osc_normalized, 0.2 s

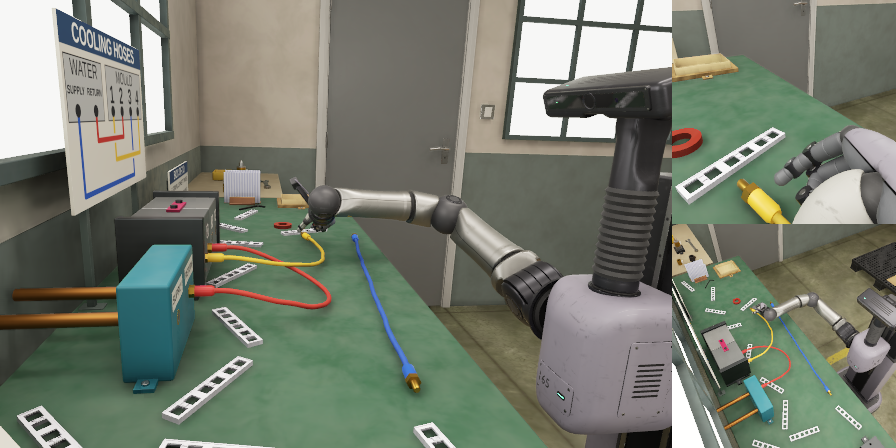R 466 -579 900, 50 -58 -64, -75 -66 2, 24, tips 12 14 104, 13 64 105, 6 37 62, -9 34 55. Base. Camera 565 587 1184, -14 -96 -23, -99 14 4

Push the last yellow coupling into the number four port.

[-0.007, -0.027, -0.026, 0.013, 0.010, 0.000, 0.46, -0.005, 0.012, 0.000, -0.002, -0.018, 0.004, 0.000, 0.000, 0.000, 0.000, 0.000, 0.000, 0.000, 0.000, 0.000]
